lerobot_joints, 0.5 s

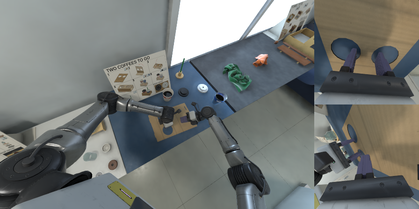R joints 48 17 -69 65 104 -75 -2, 492 -7 827, -43 65 -63, 35 -53 -78, 0. L joints 48 28 -82 101 51 -85 33, 420 88 801, 0 0 -100, -62 -78 0, 50. Torso joints 395. Base. Camera 213 31 1523, 38 22 -90, 51 -86 0
{"right_j1.pos": 48.3, "right_j2.pos": 17.5, "right_j3.pos": -68.8, "right_j4.pos": 64.8, "right_j5.pos": 103.8, "right_j6.pos": -75.2, "right_j7.pos": -2.4, "right_grip.pos": 0, "left_j1.pos": 47.6, "left_j2.pos": 28.4, "left_j3.pos": -81.8, "left_j4.pos": 101.0, "left_j5.pos": 51.3, "left_j6.pos": -84.8, "left_j7.pos": 33.4, "left_grip.pos": 53, "t1.pos": 395.0, "forward.pos": 0.0, "left.pos": 0.0, "turn_left.pos": 0.0}

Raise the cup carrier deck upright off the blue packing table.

{"right_j1.pos": 48.4, "right_j2.pos": 17.3, "right_j3.pos": -68.8, "right_j4.pos": 64.6, "right_j5.pos": 103.8, "right_j6.pos": -75.2, "right_j7.pos": -2.4, "right_grip.pos": 1, "left_j1.pos": 46.7, "left_j2.pos": 28.2, "left_j3.pos": -82.2, "left_j4.pos": 99.7, "left_j5.pos": 50.4, "left_j6.pos": -83.3, "left_j7.pos": 32.8, "left_grip.pos": 38, "t1.pos": 394.8, "forward.pos": -0.1, "left.pos": 0.0, "turn_left.pos": 0.0}
